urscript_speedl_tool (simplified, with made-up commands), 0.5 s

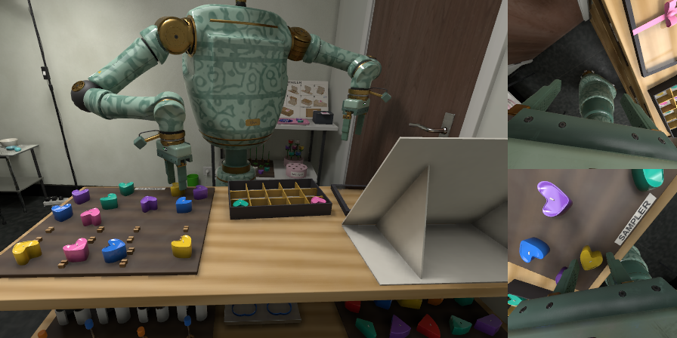R -216 322 696, 1 100 0, -72 1 69, 51. L 350 217 906, -1 100 0, -66 -1 -75, 110. Base. Camera 366, 1 37 93, 100 -2 0

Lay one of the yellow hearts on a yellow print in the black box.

right: speedl(in_tool([0.000, -0.001, 0.002, 0.00, 0.00, 0.00]), a=5)
right: rq_move(172)
left: speedl(in_tool([0.000, 0.000, 0.000, 0.00, 0.00, 0.00]), a=5)
left: rq_move(0)
set_base([0.000, 0.000, 0.000])
